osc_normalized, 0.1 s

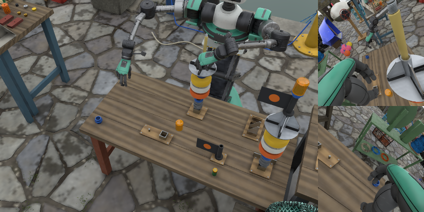R 612 -421 250, 0 1 -100, 100 9 0, 54, tips 15 12 125, 24 81 125, 6 82 126, -10 40 66, -22 39 59. L 561 34 484, -12 -7 -99, -21 98 -4, 18, tips 15 -30 124, 24 -63 126, 6 -63 125, -10 -40 66, -21 -39 60. Base. Camera 1692 352 1523, -58 -30 -76, -44 90 -2

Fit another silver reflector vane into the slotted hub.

[0.000, 0.000, 0.000, 0.000, 0.000, 0.000, -0.12, 0.000, 0.000, 0.000, 0.000, 0.000, 0.000, 0.000, 0.000, 0.000, 0.000, 0.000, 0.000, 0.000, 0.000, 0.000, 0.026, 0.123, -0.111, 0.030, -0.056, 0.131, 0.63, 0.000, 0.000, 0.000, 0.000, 0.000, 0.000, 0.000, 0.000, 0.000, 0.000, 0.000, 0.000, 0.000, 0.000, 0.000, 0.000, 0.000, 0.000]
